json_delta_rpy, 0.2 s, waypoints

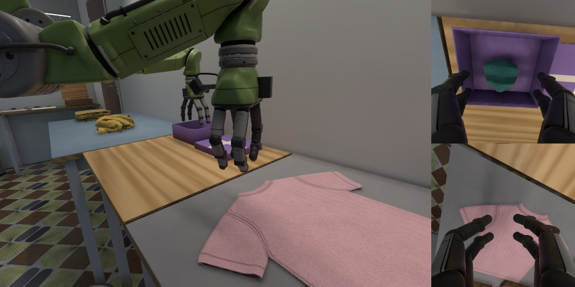R 459 -346 111, 0 0 -100, 86 52 0, 36, tips 18 -26 146, 18 26 147, -18 26 146, -18 -26 146. L 651 197 87, 1 0 -100, 15 -99 0, 118, tips 18 67 147, 18 -67 147, -18 -67 147, -18 67 147. Base. Camera 242 -616 241, 51 81 -28, 84 -54 -4

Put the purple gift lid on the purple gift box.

{"right": {"position": {"x": 0.2, "y": 0.0, "z": 0.0}, "thumb": {"thumb_x": 0.0, "thumb_y": -0.1, "thumb_z": 0.0}, "index": {"index_x": 0.0, "index_y": 0.1, "index_z": 0.0}, "middle": {"middle_x": 0.0, "middle_y": 0.1, "middle_z": -0.1}, "ring": {"ring_x": 0.0, "ring_y": -0.1, "ring_z": 0.0}}, "left": {"position": {"x": -2.6, "y": 2.7, "z": 7.2}, "rotation": {"roll": 0.0, "pitch": 0.0, "yaw": 7.6}, "grip": 1.00, "thumb": {"thumb_x": 0.0, "thumb_y": 6.4, "thumb_z": 0.0}, "index": {"index_x": 0.0, "index_y": -7.4, "index_z": -0.1}, "middle": {"middle_x": 0.0, "middle_y": -7.2, "middle_z": 0.0}, "ring": {"ring_x": 0.0, "ring_y": 7.2, "ring_z": -0.1}}, "base": {"forward": -0.1, "left": 0.2, "turn_left": 0.0}}
